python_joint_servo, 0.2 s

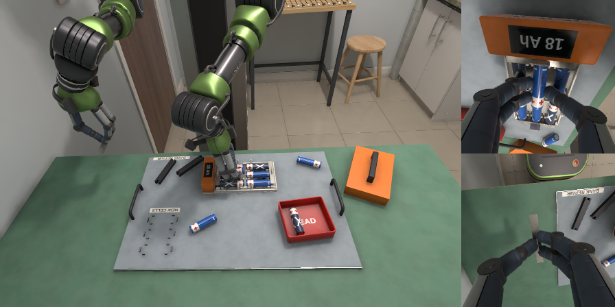R joints -5 -7 106 -35 -100 -91, 414 -241 150, 0 9 -100, -1 100 9, 0, tips 0 -8 145, 12 6 146, -12 6 146. L joints -26 15 60 4 -112 31, 440 81 41, 10 26 -96, -100 2 -10, 13, tips 0 16 145, 12 -14 147, -12 -14 147. Torso joints 820. Base. Camera 923 120 574, -71 -6 -70, -3 100 -6
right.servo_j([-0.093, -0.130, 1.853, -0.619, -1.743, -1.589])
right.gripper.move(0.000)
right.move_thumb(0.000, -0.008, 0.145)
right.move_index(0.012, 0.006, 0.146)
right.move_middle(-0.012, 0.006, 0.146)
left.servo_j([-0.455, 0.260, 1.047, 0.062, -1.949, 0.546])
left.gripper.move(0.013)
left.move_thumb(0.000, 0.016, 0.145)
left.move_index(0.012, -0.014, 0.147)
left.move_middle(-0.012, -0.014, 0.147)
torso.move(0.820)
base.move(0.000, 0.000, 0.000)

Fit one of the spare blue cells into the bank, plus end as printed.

right.move_thumb(0.000, -0.002, 0.143)
right.move_index(0.012, 0.001, 0.144)
right.move_middle(-0.012, 0.001, 0.144)
left.servo_j([-0.439, 0.245, 1.071, 0.088, -1.937, 0.518])
left.gripper.move(0.000)
left.move_thumb(0.000, 0.007, 0.142)
left.move_index(0.012, -0.008, 0.145)
left.move_middle(-0.012, -0.007, 0.145)
